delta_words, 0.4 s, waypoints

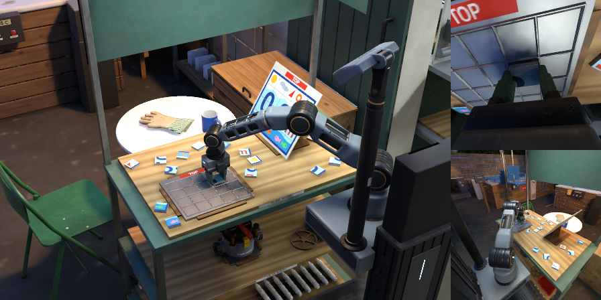R -43 1365 1787, 1 100 0, 88 0 47, 45. Base. Camera 1419, 0 57 82, 100 1 0

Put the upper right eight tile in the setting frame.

R left 1 down 5 tipaway 0 open 17 B500500500
